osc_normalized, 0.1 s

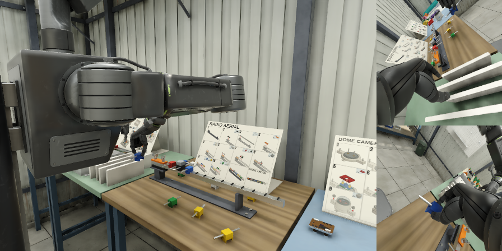R 329 148 206, -1 0 -100, -40 92 0, 9, tips 14 25 104, 14 56 105, 6 37 53, -9 35 47, -18 35 43. L 425 492 195, 0 0 -100, -37 93 0, 27, tips 12 -12 104, 12 -66 105, 5 -36 62, -8 -34 55, -18 -33 50. Base. Camera -92 -575 454, 68 72 -17, 73 -69 -1

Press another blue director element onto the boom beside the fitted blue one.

[0.000, 0.000, 0.000, 0.000, 0.000, 0.000, 1.00, 0.000, 0.000, 0.000, 0.000, 0.000, 0.000, 0.000, 0.000, 0.000, 0.000, 0.000, 0.000, 0.000, 0.000, 0.000, 0.000, 0.000, 0.000, 0.000, 0.000, 0.000, 0.33, 0.000, 0.000, 0.000, 0.000, 0.000, 0.000, 0.000, 0.000, 0.000, 0.000, 0.000, 0.000, 0.000, 0.000, 0.000, 0.146, 0.027, -0.060]
